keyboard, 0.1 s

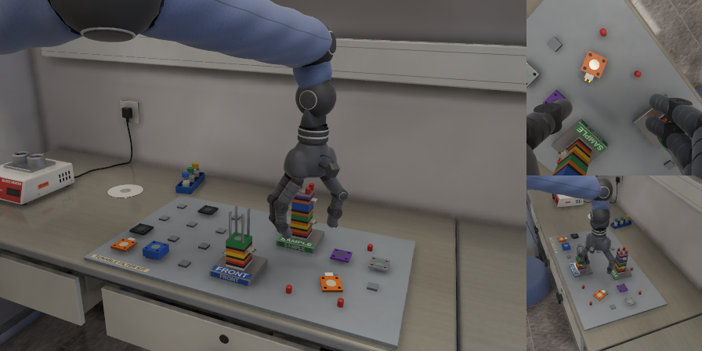R 101 404 819, -1 100 0, -92 -1 -38, 93, tips 0 -64 177, 15 52 178, -15 51 178. Base. Camera 552, 1 34 94, 100 -2 0

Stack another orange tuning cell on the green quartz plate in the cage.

> x18 thumb 0 2 0 index 0 -4 -5 middle 0 -4 -5
